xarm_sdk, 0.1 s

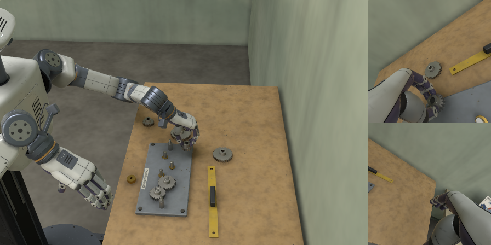R 456 -298 358, 0 0 -100, 100 0 0, 96, tips 15 -12 123, 21 106 124, 4 106 125, -13 107 122, -28 104 102. L 576 222 77, 1 0 -100, -93 -36 -1, 17, tips 16 -30 124, 24 -63 125, 7 -61 125, -10 -43 56, -22 -42 51. Camera 840 -865 1105, -19 74 -64, 97 23 -1
right.set_servo_cartesian([455.6, -298.1, 357.6, -180.0, 0.0, 90.0])
right.set_gripper_position(850)
right.move_thumb(15.0, -12.0, 123.1)
right.move_index(21.1, 105.7, 124.2)
right.move_middle(4.0, 106.3, 125.3)
right.move_ring(-12.5, 106.7, 121.6)
right.move_little(-28.1, 104.4, 102.2)
left.set_servo_cartesian([576.3, 221.5, 77.3, -179.7, -0.2, -69.1])
left.set_gripper_position(150)
left.move_thumb(15.6, -30.1, 124.1)
left.move_index(24.0, -63.0, 125.2)
left.move_middle(6.7, -61.0, 125.3)
left.move_ring(-10.0, -42.9, 55.9)
left.move_little(-22.0, -41.8, 50.6)

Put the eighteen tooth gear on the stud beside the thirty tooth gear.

right.set_servo_cartesian([455.5, -298.3, 357.6, -180.0, 0.0, 90.0])
left.set_servo_cartesian([550.6, 169.2, 91.5, -180.2, -0.1, -66.2])
left.set_gripper_position(19)
left.move_thumb(16.2, -44.8, 119.6)
left.move_index(22.6, -56.3, 123.2)
left.move_middle(6.2, -53.1, 122.2)
left.move_ring(-10.1, -43.1, 55.8)
left.move_little(-21.3, -41.0, 51.0)
